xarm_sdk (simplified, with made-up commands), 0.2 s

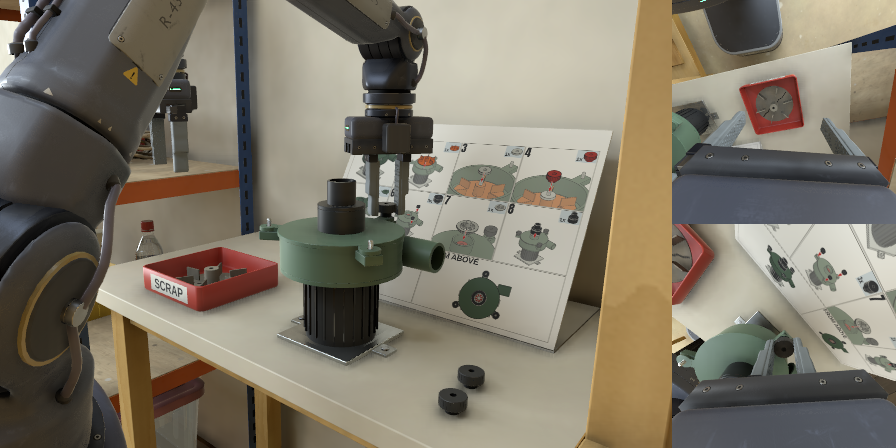R 567 -108 161, 0 0 -100, 83 -56 0, 26. L 417 205 211, 0 0 -100, 24 97 0, 110. Base. Camera -8 -564 304, 70 68 -23, 69 -72 0
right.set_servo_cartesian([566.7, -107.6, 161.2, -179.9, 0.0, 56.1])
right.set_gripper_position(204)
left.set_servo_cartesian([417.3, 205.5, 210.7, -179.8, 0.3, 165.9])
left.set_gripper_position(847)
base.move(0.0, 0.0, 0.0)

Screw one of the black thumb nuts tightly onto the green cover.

right.set_servo_cartesian([567.1, -107.9, 161.6, -179.9, 0.0, 50.6])
right.set_gripper_position(320)
left.set_servo_cartesian([417.4, 205.3, 210.7, -179.8, 0.2, 165.9])
